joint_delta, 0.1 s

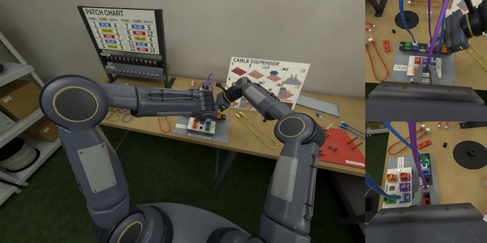R joints -2 60 19 46 2 70 -79, 648 0 73, 2 63 -78, 100 -2 1, 16. L joints -20 27 20 101 -65 49 71, 527 25 145, 62 -1 -78, -2 -100 0, 16. Torso joints 440. Base. Camera 49 17 594, 67 15 -73, 22 -97 0

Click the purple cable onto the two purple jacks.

R497500497500497503505515 L500498501500501501499484
